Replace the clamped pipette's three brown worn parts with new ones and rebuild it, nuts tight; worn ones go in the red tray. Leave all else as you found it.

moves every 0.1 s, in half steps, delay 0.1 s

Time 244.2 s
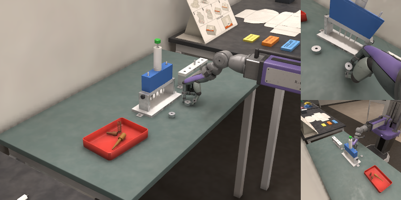C528 R538707629486597479418500557005t515530622i516566623m506533580r492530572l484530563e591660614

R503488501t501512497m501499496r500499496
R503468501t501512496i502488498m500499496r500499496l500500498
R501444502m500499496r500499496l500501498
R496420505t501512496i502487498r500499496
R489402509t502515495i502487497m500500497l500501499
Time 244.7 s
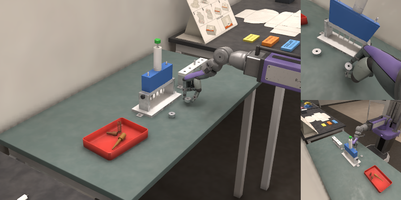C528 R538699629486597479418500557004t515530622i516565623m507531574r492528567l483530559e591651614

R483398515t502517494i502485497r499500497l500501499
R474398520t502518493i502484496m500501498
R465400527t502517494m500501498
R457404534r500501498
R451412538
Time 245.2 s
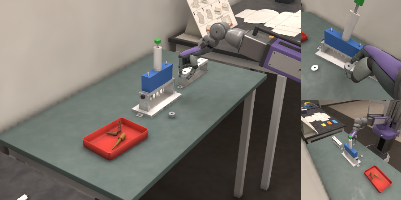C528 R531674634486597479418500557004t515531622i515566623m507532571r492528565l483531557e582630620

R445426544
R438446548
R446472543
R465502527501500502500
R487518513
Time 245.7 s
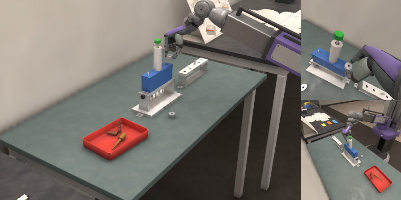C528 R517661645486597479418501557004t515531622i515566623m507533570r492529564l483531557e568621630

hold
R503504501
hold
R503498501
hold
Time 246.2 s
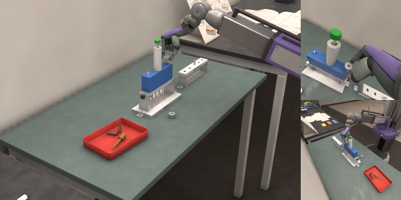C528 R516663646486597479418500557004t515531622i515566623m507533570r492529564l483531557e568623630

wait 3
R503500501
R504504502499500503500
R505506504498500504500
R505508504
R504510502
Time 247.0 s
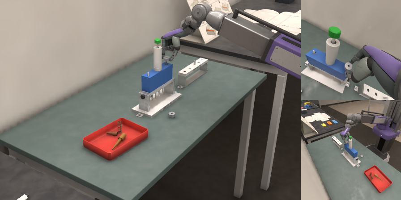C528 R516665646484596478418499557004t515531622i515566623m507533570r492529564l483531557e569624631

R503510501
R503510501
R502506499
hold
hold
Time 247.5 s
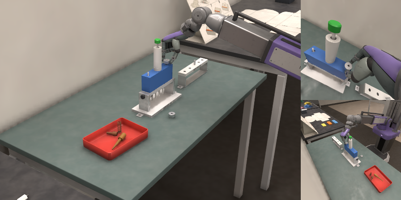C528 R516667646484596478418499557004t515531622i515566623m507533570r492529564l483531557e569626631

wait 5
Rt501511497i502488498
R502498499502500499500t500503499i500497499r500500499
Rt500499500i500501500r500500499
R505500497r499500500
R519502489t500499500i500501500r499500500
R532502483r500500499
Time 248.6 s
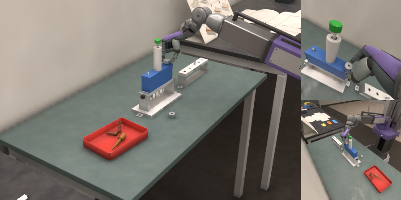C528 R516667646485597479418499557007t515529622i515569623m507533570r492529564l483531557e569626630

R537502504t500497500i501500500r500500499
R531502528i501493499
R495500542499498498500i501489499
R453498539t500498500i500495499m500500503r500500502l500500502
R442498508t500498500i500500501r500501505l500500508
